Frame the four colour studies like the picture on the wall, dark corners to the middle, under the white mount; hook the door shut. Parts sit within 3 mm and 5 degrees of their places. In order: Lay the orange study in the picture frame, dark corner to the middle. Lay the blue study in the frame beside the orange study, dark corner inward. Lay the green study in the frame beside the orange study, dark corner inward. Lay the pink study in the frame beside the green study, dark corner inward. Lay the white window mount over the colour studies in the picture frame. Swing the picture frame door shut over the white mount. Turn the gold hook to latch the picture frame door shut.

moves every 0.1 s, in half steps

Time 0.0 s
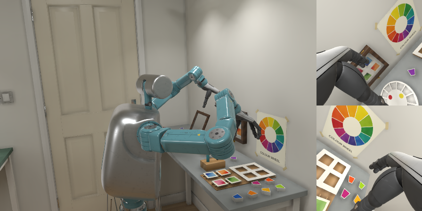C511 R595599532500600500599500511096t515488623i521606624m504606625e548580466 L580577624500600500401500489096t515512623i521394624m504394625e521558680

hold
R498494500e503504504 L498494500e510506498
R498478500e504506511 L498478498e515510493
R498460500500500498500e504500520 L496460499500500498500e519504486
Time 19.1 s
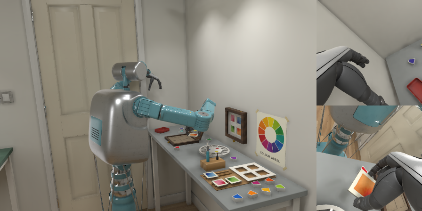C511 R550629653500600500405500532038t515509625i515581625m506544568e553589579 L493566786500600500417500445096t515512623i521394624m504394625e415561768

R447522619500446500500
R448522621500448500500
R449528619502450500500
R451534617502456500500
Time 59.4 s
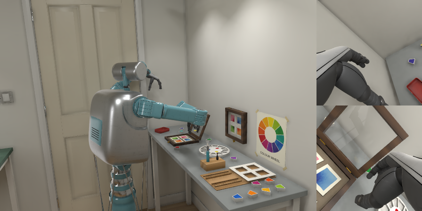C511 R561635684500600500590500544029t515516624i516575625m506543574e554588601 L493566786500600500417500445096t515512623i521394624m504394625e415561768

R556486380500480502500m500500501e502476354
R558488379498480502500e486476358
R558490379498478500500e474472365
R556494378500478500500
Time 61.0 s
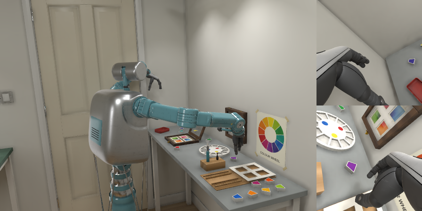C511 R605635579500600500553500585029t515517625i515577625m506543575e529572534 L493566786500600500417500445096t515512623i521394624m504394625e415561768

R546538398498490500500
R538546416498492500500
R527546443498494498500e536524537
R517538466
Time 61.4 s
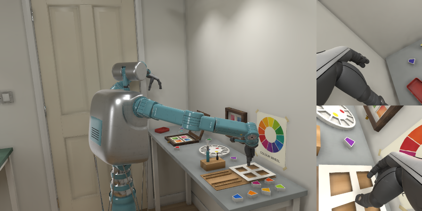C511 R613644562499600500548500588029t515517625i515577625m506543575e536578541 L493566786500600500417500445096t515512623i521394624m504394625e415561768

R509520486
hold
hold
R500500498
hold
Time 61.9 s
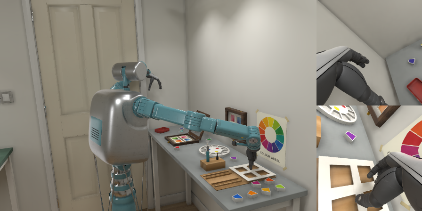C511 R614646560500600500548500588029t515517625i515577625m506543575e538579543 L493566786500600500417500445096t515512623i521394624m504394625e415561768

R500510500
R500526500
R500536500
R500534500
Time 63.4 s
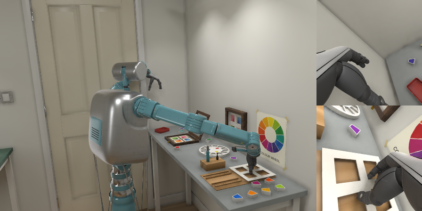C511 R614654560500600499548500588019t515523625i515572626m506543572e539583546 L493566786500600500417500445096t515512623i521394624m504394625e415561768

Rm500500497
Rm500500497
Ri501494499m500500497
hold
Rm500501498
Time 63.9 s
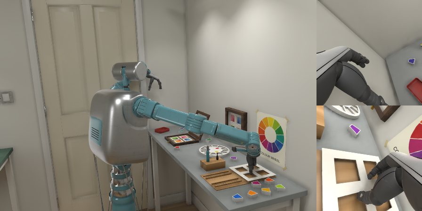C511 R614654560500600499548500588019t515523625i515571625m506543568e539583546 L493566786500600500417500445096t515512623i521394624m504394625e415561768

R498492500
R494480499
R481460498
R461438500
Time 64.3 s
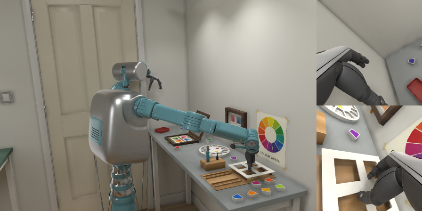C511 R611648559500600499548500588020t515523625i515571625m506544567e537580542 L493566786500600500417500445096t515512623i521394624m504394625e415561768

R445422512
R439414529
R442416555502498502500
R454424581
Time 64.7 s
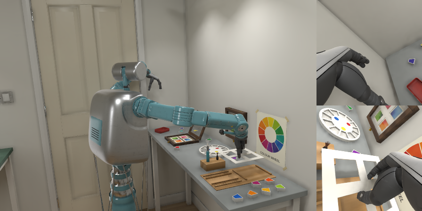C511 R599631567500600500548500588020t515523625i515571625m506544567e524569530 L493566786500600500417500445096t515512623i521394624m504394625e415561768

R465434604
R471444616
R475454626
R476464630
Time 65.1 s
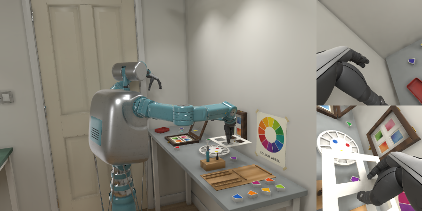C511 R593619592500600499547500588020t515523625i515571625m506544567e524568530 L493566786500600500417500445096t515512623i521394624m504394625e415561768

R474470630
R468476629
R464482628
R457486628e554518552
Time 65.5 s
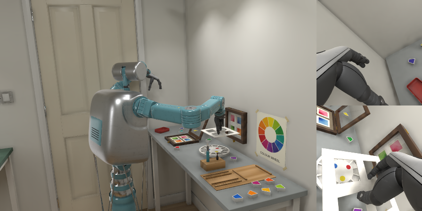C511 R585615619500600500547500588020t515523625i515571625m506544567e533572538 L493566786500600500417500445096t515512623i521394624m504394625e415561768

R453490626e556516562
R446496624e555514568
R442504621
R439506619
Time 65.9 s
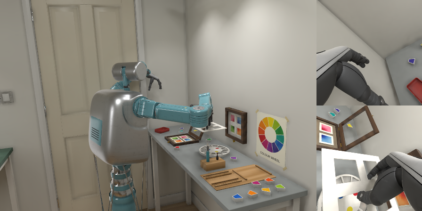C511 R574614645500600500547500588020t515523625i515571625m506544567e545576552 L493566786500600500417500445096t515512623i521394624m504394625e415561768

R435512618
R433516618
R433522616
R434528614e526522613
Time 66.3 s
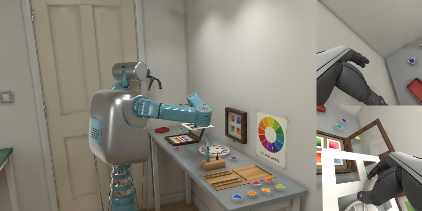C511 R559618670500600500547500588020t515523625i515571625m506544567e554581574 L493566786500600500417500445096t515512623i521394624m504394625e415561768

R435538610e516522613
R437546607e504528614
R440558605e492538610
R445570599e481542604
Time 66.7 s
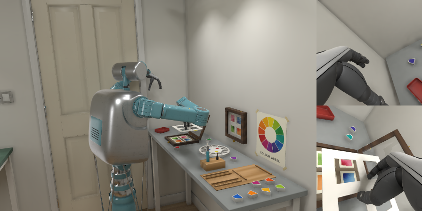C511 R546629693500600500548500588019t515523625i515571625m506544567e554587598 L493566786500600500417500445096t515512623i521394624m504394625e415561768

R453578590e474544591
R465578575
R475568556
R485552538
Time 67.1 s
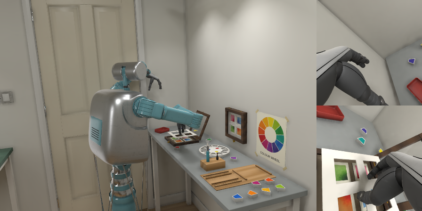C511 R538644707500600500548500588019t515523625i515571625m506544567e549596614 L493566786500600500417500445096t515512623i521394624m504394625e415561768

R492534522
hold
hold
hold
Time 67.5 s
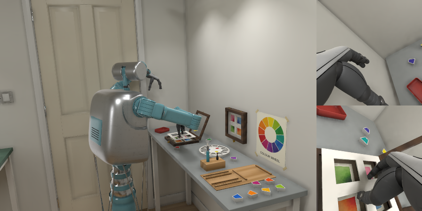C511 R538647709500600500548500588019t515523625i515571625m506544567e547598617 L493566786500600500417500445096t515512623i521394624m504394625e415561768

hold
hold
R502500500500502500500
hold
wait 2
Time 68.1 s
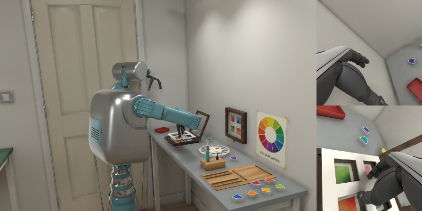C511 R538647709500600500548500588019t515523625i515571625m506544567e547598617 L493566786500600500417500445096t515512623i521394624m504394625e415561768

R498510500
R498520500
R498524500
R500518500
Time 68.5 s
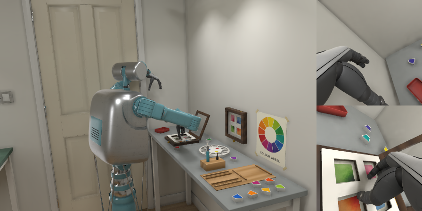C511 R538651709500600500548500588019t515523625i515571625m506544567e546600617 L493566786500600500417500445096t515512623i521394624m504394625e415561768

R500510500
hold
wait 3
R502498502
hold
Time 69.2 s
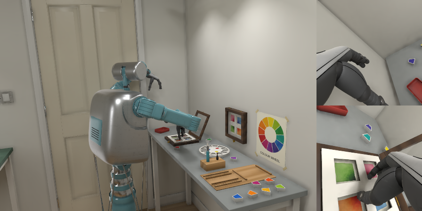C511 R538652709500600500548500588019t515523625i515571625m506544567e546601617 L493566786500600500417500445096t515512623i521394624m504394625e415561768

hold
hold
R498500500t501507499m500500499
R498500500498502500500
hold
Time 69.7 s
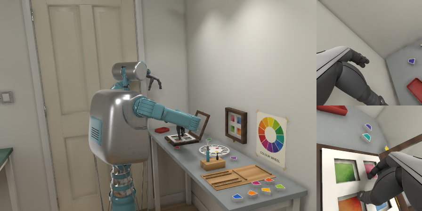C511 R538652710500600499549501587019t515524625i515571625m506544566e545600617 L493566786500600500417500445096t515512623i521394624m504394625e415561768

hold
R500500500t501505499i500496499
Rt500502500i500499500
Rt500499500i500501500
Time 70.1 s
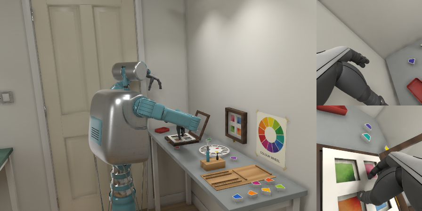C511 R538652710500600499549501587020t516523625i515572626m506544566e545600617 L493566786500600500417500445096t515512623i521394624m504394625e415561768

Rt500498500
Rt500498500i500502500
Rt500497500i500502500
Rt500497500i500503500
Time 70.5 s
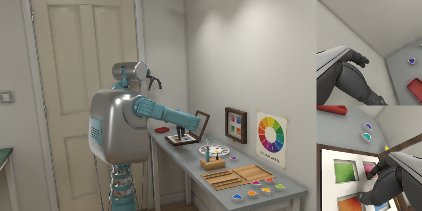C511 R538652710500600499549501587025t515520625i515575626m506544566e545600617 L493566786500600500417500445096t515512623i521394624m504394625e415561768

Rt500497500i500501500m500499503
Rm500499505
Rm500500506
R500498500m500500505
R500490500
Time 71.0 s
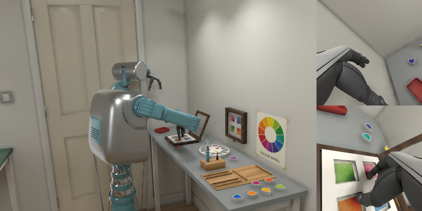C511 R538651710500600499549501587026t515519625i515575626m506544572e545600618 L493566786500600500417500445096t515512623i521394624m504394625e415561768

R500482500m500500502
R500486500
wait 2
R500500500
hold
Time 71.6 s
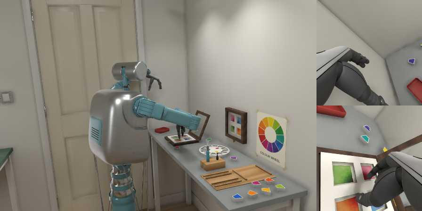C511 R538649710500600499549501587026t515519625i515575626m506544574e546599618 L493566786500600500417500445096t515512623i521394624m504394625e415561768

R500506500t500499500i500501500
R500516498502500500500
R500518498
R502510498
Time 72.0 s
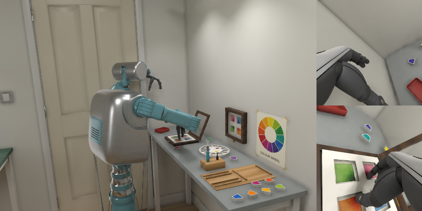C511 R538651709500600500549500587027t515518625i515576626m506544574e545601617 L493566786500600500417500445096t515512623i521394624m504394625e415561768

hold
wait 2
Rt500506500i500494500
hold
Rt500506500i500494500
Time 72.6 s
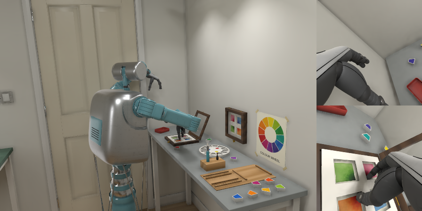C511 R538652709500600500549500587022t515522625i515573626m506544574e545601617 L493566786500600500417500445096t515512623i521394624m504394625e415561768

Rt500505500i500494500
Rt500503499i500496499m500500499
Rm500500498
hold
Rm500500498
hold
R500500502500498500500
Re504492501
